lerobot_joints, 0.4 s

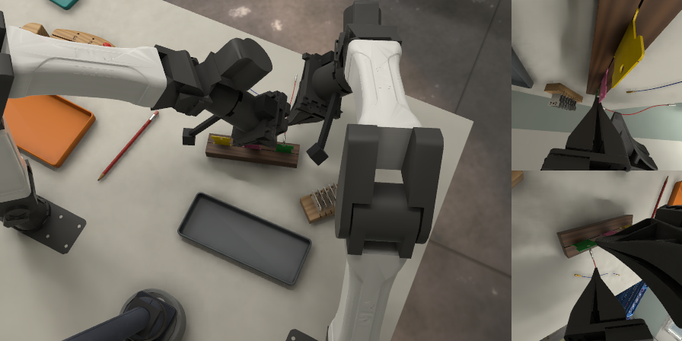R joints 22 34 81 55 55 5, 402 -50 62, -8 59 -80, -33 75 58, 0. L joints 44 16 111 14 72 -22, 354 -35 49, 22 -64 -74, 95 31 1, 0. Camera 22 -205 815, 33 21 -92, 45 -89 -4
{"right_j1.pos": 22.4, "right_j2.pos": 33.6, "right_j3.pos": 80.8, "right_j4.pos": 54.6, "right_j5.pos": 55.0, "right_j6.pos": 5.4, "right_grip.pos": 0, "left_j1.pos": 44.1, "left_j2.pos": 15.6, "left_j3.pos": 111.0, "left_j4.pos": 14.2, "left_j5.pos": 72.2, "left_j6.pos": -21.7, "left_grip.pos": 0}

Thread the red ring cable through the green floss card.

{"right_j1.pos": 22.7, "right_j2.pos": 33.6, "right_j3.pos": 80.8, "right_j4.pos": 55.3, "right_j5.pos": 55.0, "right_j6.pos": 4.2, "right_grip.pos": 0, "left_j1.pos": 44.1, "left_j2.pos": 15.6, "left_j3.pos": 111.0, "left_j4.pos": 14.2, "left_j5.pos": 72.2, "left_j6.pos": -21.7, "left_grip.pos": 0}
